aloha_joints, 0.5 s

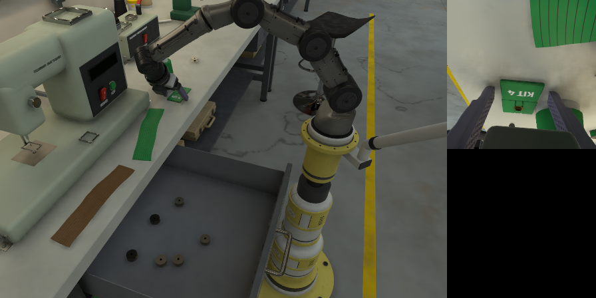R joints 26 38 19 67 -37 74 -55, 384 -339 192, -43 -43 -80, 71 -70 0, 65. Camera 658 571 771, -34 -67 -65, -90 43 2
[0.452, 0.656, 0.340, 1.168, -0.641, 1.285, -0.958, 0.81]

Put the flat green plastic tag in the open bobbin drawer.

[0.453, 0.654, 0.340, 1.170, -0.638, 1.283, -0.961, 0.31]
